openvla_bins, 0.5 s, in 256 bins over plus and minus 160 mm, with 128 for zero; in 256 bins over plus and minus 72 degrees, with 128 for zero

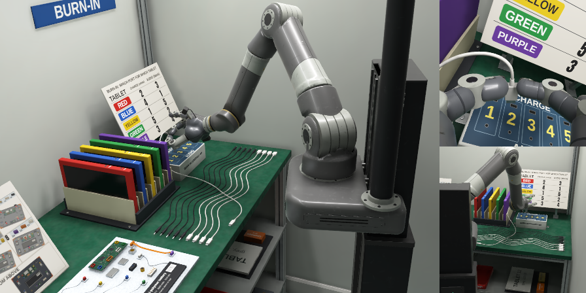R -192 -40 1756, -83 21 51, 24 -69 69, 8, tips 0 -17 159, 30 95 176, 0 14 161, -30 95 176. Base. Camera 854, -6 -91 -41

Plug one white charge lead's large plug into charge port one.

104 162 150 110 129 154 0 128 128 128 128 128 128 128 128 128 128 128 128 128 128 128
